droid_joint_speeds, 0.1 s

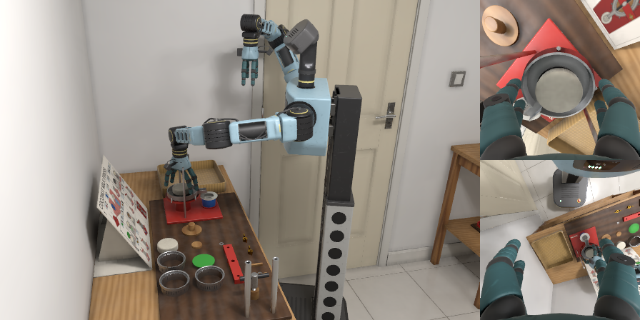R joints 151 43 -98 113 -35 104 163, 281 -132 526, 0 0 -100, 0 100 0, 112, tips 19 -66 131, 19 66 131, -19 66 131, -19 -66 131. L joints 87 21 -106 75 -89 72 29, 530 89 127, 0 0 -100, 91 -42 0, 112, tips 19 64 131, 19 -64 131, -19 -65 131, -19 65 131. Torso joints 775. Base. Camera 87 1698 967, 11 -91 -40, -99 -13 1

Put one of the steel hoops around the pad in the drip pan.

[0.00, 0.00, 0.00, 0.00, 0.00, 0.00, 0.00, 0.00, 0.000, 0.000, 0.000, 0.000, 0.000, 0.000, 0.000, 0.000, 0.000, 0.000, 0.000, 0.000, 0.05, 0.03, 0.02, 0.05, 0.02, 0.04, 0.01, 0.00, 0.000, 0.000, 0.000, 0.000, 0.000, 0.000, 0.000, 0.000, 0.000, 0.000, 0.000, 0.000, 0.001, 0.000, 0.000, 0.00]
